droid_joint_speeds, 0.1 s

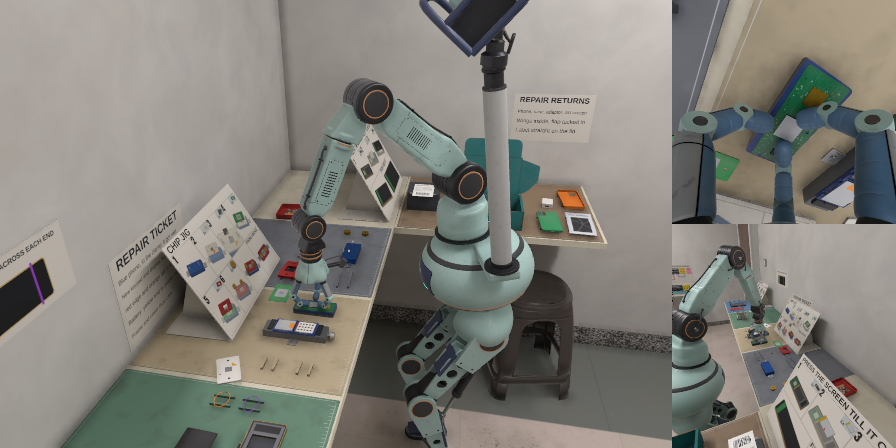R joints -20 34 114 -6 25 -51, 398 155 17, -1 0 -100, 23 97 0, 26, tips 0 -19 132, 20 10 134, -19 10 134. Torso joints 270. Base. Camera 349 1400 897, -1 -89 -45, -100 3 -3

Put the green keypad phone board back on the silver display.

[0.00, 0.00, 0.00, 0.00, 0.00, 0.00, 0.92, 0.000, 0.011, -0.005, -0.015, -0.013, -0.007, 0.017, -0.013, -0.011, 0.000, 0.000, 0.000, 0.00]
